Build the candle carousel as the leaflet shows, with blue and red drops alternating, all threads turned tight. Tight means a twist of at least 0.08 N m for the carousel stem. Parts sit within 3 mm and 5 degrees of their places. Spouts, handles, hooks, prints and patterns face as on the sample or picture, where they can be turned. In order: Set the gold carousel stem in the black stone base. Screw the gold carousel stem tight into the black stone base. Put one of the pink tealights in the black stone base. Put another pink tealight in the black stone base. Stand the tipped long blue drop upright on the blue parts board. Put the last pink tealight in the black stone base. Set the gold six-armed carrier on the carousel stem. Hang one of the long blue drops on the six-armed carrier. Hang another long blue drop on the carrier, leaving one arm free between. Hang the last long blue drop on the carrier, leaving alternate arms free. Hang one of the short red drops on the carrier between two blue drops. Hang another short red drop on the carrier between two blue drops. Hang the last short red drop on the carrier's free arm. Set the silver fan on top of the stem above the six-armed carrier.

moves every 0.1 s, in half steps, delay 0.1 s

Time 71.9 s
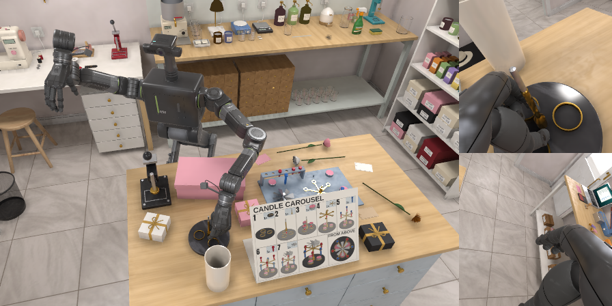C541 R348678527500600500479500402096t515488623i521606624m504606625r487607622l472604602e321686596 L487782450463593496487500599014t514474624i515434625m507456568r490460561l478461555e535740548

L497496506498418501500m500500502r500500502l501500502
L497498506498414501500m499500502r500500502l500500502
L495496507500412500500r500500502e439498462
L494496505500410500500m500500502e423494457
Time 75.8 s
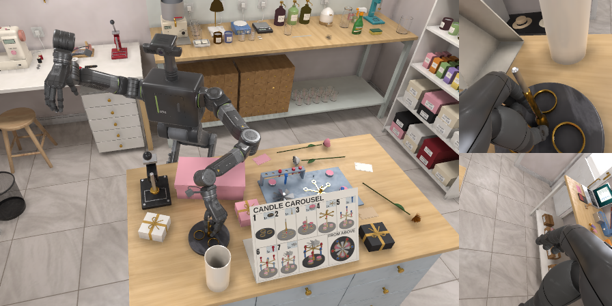C541 R348678527500600500479500402096t515488623i521606624m504606625r487607622l472604602e321686596 L487782451475593473427500568004t515468625i516442626m507456566r490459559l479459553e529740545

L500496496500556500500
L500496496500556500500i501506498
L498496496501558502500t501494498
L498496496500556500500
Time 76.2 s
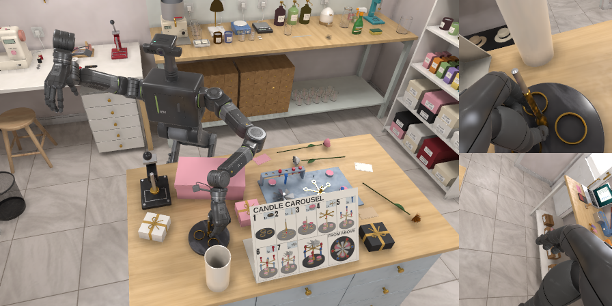C541 R348678527500600500479500402096t515488623i521606624m504606625r487607622l472604602e321686596 L487782450466593485460500591004t515468625i516442625m507456566r490458559l478459553e534740548

L497496499498556501500
L496496500498556501500
L496496500500556500500
L494498501499556498500
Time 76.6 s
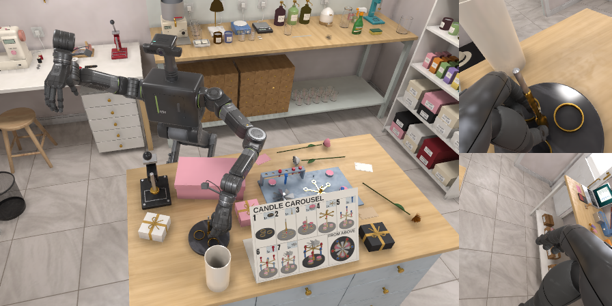C541 R348678527500600500479500402096t515488623i521606624m504606625r487607622l472604602e321686596 L487782449462593500499499600004t515468624i516442625m507456566r490458559l478459553e533741548

L495498503498546501500t501493498
L496498502498534501500t501492498i501508498
L497498504499518498500t501491498i501510497m500500498r500499499l500499499
Lt502490497i502511496r500499498
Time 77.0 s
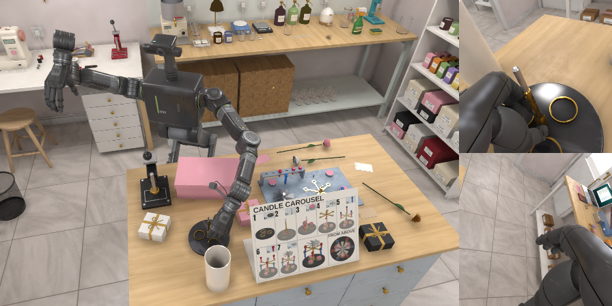C541 R348678527500600500479500402096t515488623i521606624m504606625r487607622l472604602e321686596 L487782449464592512531500595004t515468624i516442625m507456566r490458559l478459553e526742543

Lt502488497i502512496m500499498l500499498
Lt502487496i502513495r500499498
Lm500500499
Lt501494498i501507498
Lt500501500i500500501m500501500r500501501l500500501
L498498505500498500500t500501500i500499500m500500501
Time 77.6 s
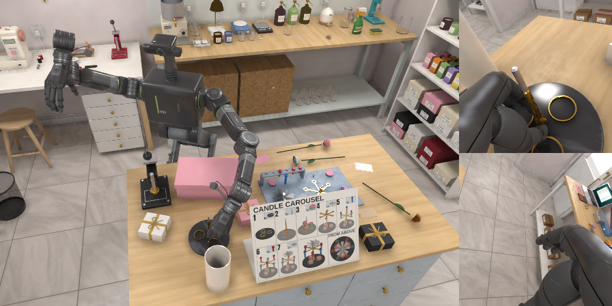C541 R348678527500600500479500402096t515488623i521606624m504606625r487607622l472604602e321686596 L487782449465593512534500594004t514467624i516442626m507455563r490457556l478458551e525742542

Lt500502500i500499499
L502498504502490499500t501502500i500498499
L499498503502476499500t501503500i500498500e524494515
L500498504500456500500t500504500i499493500m500500502r500500502l500500501
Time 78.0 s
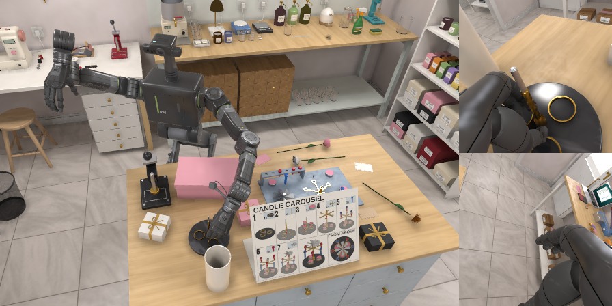C541 R348678527500600500479500402096t515488623i521606624m504606625r487607622l472604602e321686596 L487782449464593511529500596007t514470624i516439625m507455564r490458557l478458552e526742543

L502498508500440500500t500503500i499494500m500501506l501502504
L503498510500432500500r500501506l501501503
L499496507500428500500i500499500m499499504r500500504l501502505
L497496506500426500500m499500502r500500504
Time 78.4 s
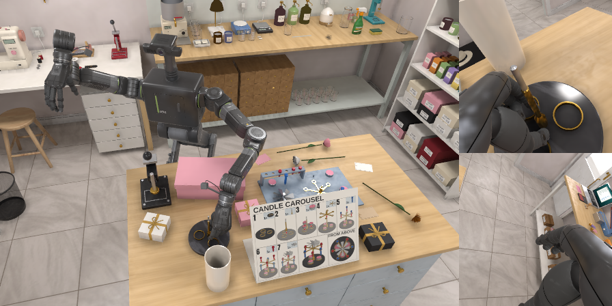C541 R348678527500600500479500402096t515488623i521606624m504606625r487607622l472604602e321686596 L487782450463593495486500599013t514473624i515433626m507456570r490459561l478459555e534740548

L497496506500422500500m500500502r500500502
L497496506498416501500m500500502r500500502l500500502
L497496506498412501500m500500502
L495496507500410500500m500500502r500501501
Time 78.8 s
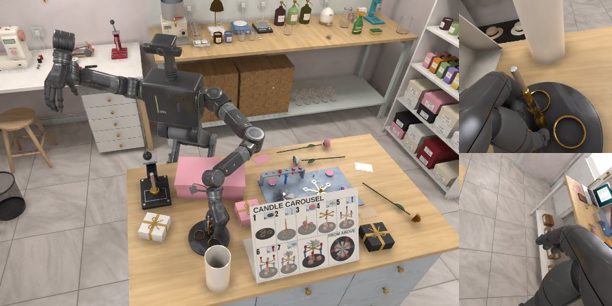C541 R348678527500600500479500402096t515488623i521606624m504606625r487607622l472604602e321686596 L487782450471593476435500576013t514473624i515433626m506456572r490459564l478460559e532739547

L494496505502410499500r500501501
L491498505502410499500l501501501
L491498505502410499500m500500501
L493498504502412499500r500500501e373492465
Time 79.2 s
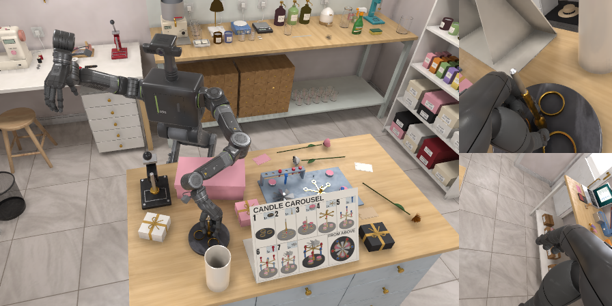C541 R348678527500600500479500402096t515488623i521606624m504606625r487607622l472604602e321686596 L487782450491593463403500523013t514473624i515433626m506456573r490460565l478461560e516740538

L494498505500424500500e379482471
L496498505500438500500
L498498505500460500500
hold
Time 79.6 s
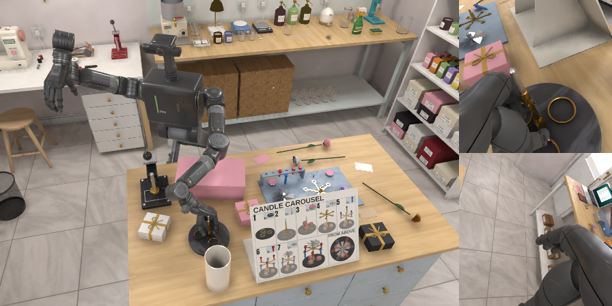C541 R347678527500600500479500402096t515488623i521606624m504606625r487607622l472604602e321686596 L486782450510593464404500473013t514473624i515433626m506456574r490460566l479461560e492738533

L502498504500496500500
hold
hold
L501500502500498500500t501498500i500503500
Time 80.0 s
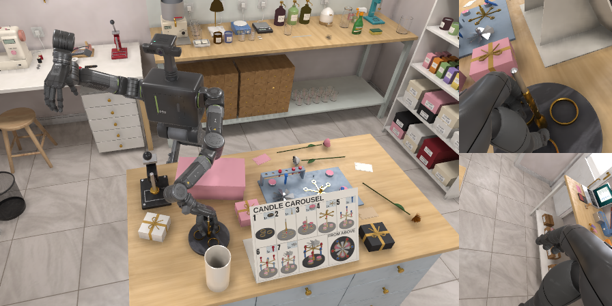C541 R348678527500600500479500402096t515488623i521606624m504606625r487607622l472604602e321686596 L486782451512593464405500469013t514473624i515433626m506456574r490460566l479461560e487737532

L502500504t500496500i500505500
Lt500496500i500505500
L504498503500502500500t500496500i500506500
L502498504t500496500i500506500
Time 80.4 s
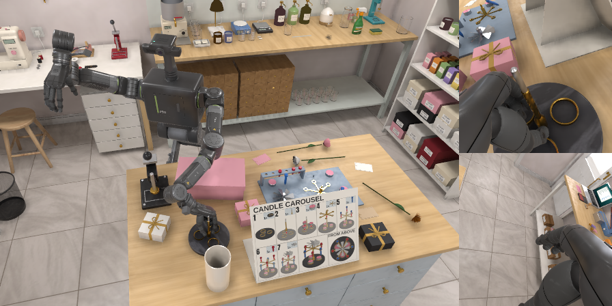C541 R347678527500600500479500402096t515488623i521606624m504606625r487607622l472604602e321686596 L486782451512593464405500468007t515470624i515438626m506456574r490460566l479461560e487737532

L502498504500504500500i501506500
L503498505500512500500t501500500i500503500
L503498505500524500500t501495499i501506498r500500499l500500499
L505498504501538502500t501490497i502511496m500500497r500500497l500500497
